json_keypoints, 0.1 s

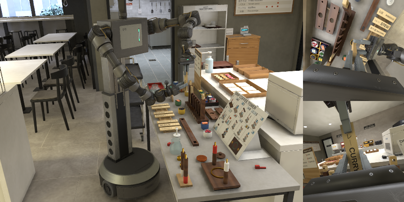R 514 162 260, 45 83 33, 88 -47 0, 35. L 518 167 338, 0 1 -100, -47 -88 0, 8. Base. Camera 1722 -1397 855, -66 66 -35, 71 70 -3
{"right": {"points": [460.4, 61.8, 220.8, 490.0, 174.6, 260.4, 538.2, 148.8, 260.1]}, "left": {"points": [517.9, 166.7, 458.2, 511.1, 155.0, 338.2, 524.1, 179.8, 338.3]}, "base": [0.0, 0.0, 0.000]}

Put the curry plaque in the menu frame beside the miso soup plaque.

{"right": {"points": [460.5, 61.9, 220.9, 484.3, 177.7, 260.4, 544.0, 145.8, 260.1]}, "left": {"points": [517.9, 166.8, 458.2, 512.9, 158.6, 338.2, 522.3, 176.3, 338.3]}, "base": [-0.1, 0.0, 0.000]}
